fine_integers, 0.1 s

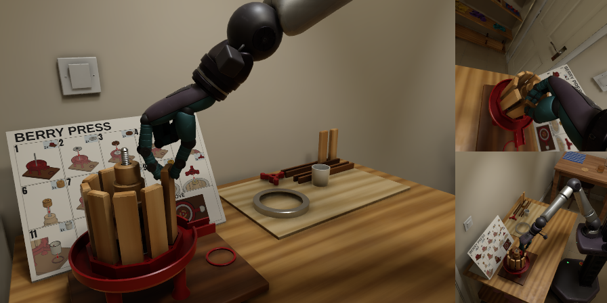R 566 245 237, 8 7 -99, 77 63 11, 7, tips 15 36 124, 23 58 125, 6 57 125, -11 43 56, -22 42 51. Base. Camera 187 526 402, 64 -71 -29, -75 -66 -3
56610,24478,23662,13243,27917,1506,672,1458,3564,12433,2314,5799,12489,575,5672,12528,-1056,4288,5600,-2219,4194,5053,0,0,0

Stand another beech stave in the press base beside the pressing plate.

56611,24536,22984,13246,27916,1520,0,1599,5538,11684,2164,4941,12127,572,4699,12039,-1076,4310,5602,-2160,4149,5091,-13,-14,0
